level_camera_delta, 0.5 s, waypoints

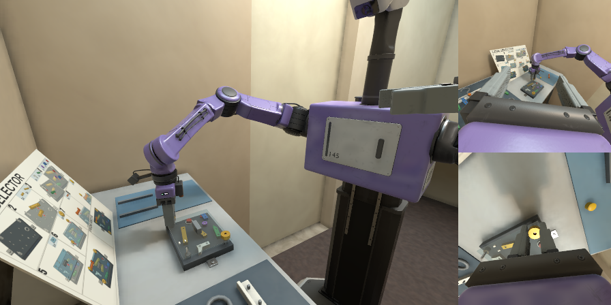R -185 381 555, 0 100 1, -20 -1 98, 23. L 231 27 310, -89 9 45, 45 3 89, 94. Base. Camera 429, -1 31 95, 100 2 0

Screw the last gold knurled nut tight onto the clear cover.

R501500499500630500477 L500500499500500500500 B500500500
